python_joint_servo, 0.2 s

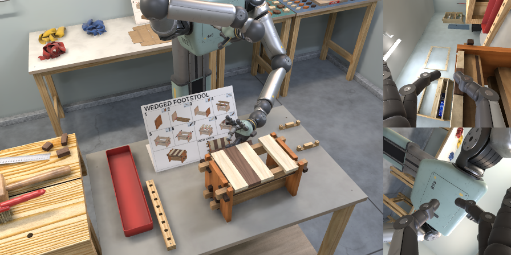R joints 134 34 -121 114 -28 104 7, 267 -108 1371, -93 8 -35, -34 -51 79, 27, tips 0 -23 145, 23 101 131, 0 21 146, -23 102 129. L joints 41 8 -80 73 9 20 42, 543 -269 1046, 29 -95 15, 8 -14 -99, 22, tips 0 20 145, 23 -101 131, 0 -19 147, -23 -103 129. Torso joints 846. Base. Camera 1312 -945 1995, -64 42 -65, 57 82 -3
right.servo_j([2.345, 0.599, -2.115, 1.991, -0.492, 1.812, 0.122])
right.gripper.move(0.027)
right.move_thumb(0.000, -0.023, 0.145)
right.move_index(0.023, 0.101, 0.131)
right.move_middle(0.000, 0.021, 0.146)
right.move_ring(-0.023, 0.102, 0.129)
left.servo_j([0.713, 0.147, -1.397, 1.279, 0.162, 0.357, 0.736])
left.gripper.move(0.022)
left.move_thumb(0.000, 0.020, 0.145)
left.move_index(0.023, -0.101, 0.131)
left.move_middle(0.000, -0.019, 0.147)
left.move_ring(-0.023, -0.103, 0.129)
torso.move(0.846)
base.move(0.000, 0.000, 0.000)

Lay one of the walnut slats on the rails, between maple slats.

right.servo_j([2.346, 0.597, -2.120, 1.989, -0.489, 1.814, 0.121])
right.move_thumb(0.000, -0.024, 0.144)
right.move_index(0.023, 0.103, 0.128)
right.move_middle(0.000, 0.022, 0.146)
right.move_ring(-0.023, 0.103, 0.130)
left.servo_j([0.719, 0.135, -1.392, 1.254, 0.157, 0.367, 0.740])
left.gripper.move(0.021)
left.move_thumb(0.000, 0.020, 0.144)
left.move_index(0.023, -0.103, 0.129)
left.move_ring(-0.023, -0.102, 0.130)
